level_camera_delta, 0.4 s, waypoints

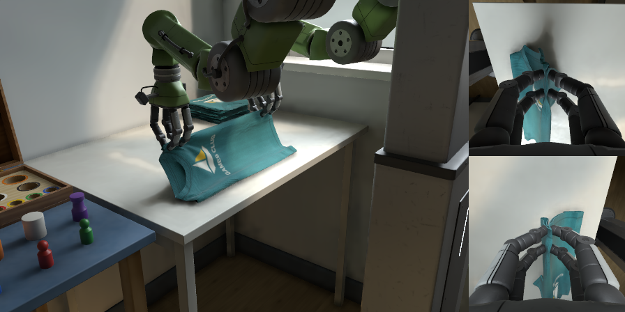R 79 332 1239, 0 100 0, 77 0 -64, 0, tips 18 -4 147, 18 12 147, -18 9 148, -18 -8 148. L -155 331 963, 0 100 0, -76 0 65, 1, tips 19 7 146, 18 -10 146, -18 -9 147, -18 8 147. Base. Camera 455, -1 36 93, 100 3 0

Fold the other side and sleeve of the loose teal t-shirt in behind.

R521474483500500501500t500535473i500452462m500452460r500547460 L521475482500500501499t500468477i500545464m500547462r500454462 B500501500
